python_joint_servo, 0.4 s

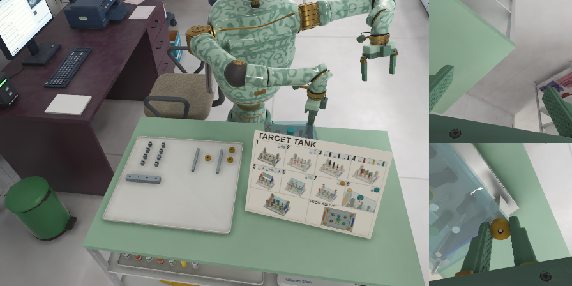R joints 103 -6 -99 75 127 -99 63, 455 97 111, 1 -1 -100, -75 67 -1, 22. L joints 131 85 -106 127 119 -102 74, 427 378 232, 38 0 -92, 0 100 0, 110. Torso joints 307. Base. Camera 1312 -477 1056, -67 13 -73, 28 96 -8
right.servo_j([1.797, -0.110, -1.728, 1.315, 2.209, -1.728, 1.101])
right.gripper.move(0.022)
left.servo_j([2.289, 1.482, -1.846, 2.221, 2.082, -1.787, 1.297])
left.gripper.move(0.110)
torso.move(0.307)
base.move(0.000, 0.000, 0.000)

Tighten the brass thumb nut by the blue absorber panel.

right.servo_j([1.831, -0.121, -1.772, 1.302, 2.243, -1.686, 1.337])
right.gripper.move(0.000)
left.servo_j([2.289, 1.482, -1.847, 2.220, 2.081, -1.786, 1.296])
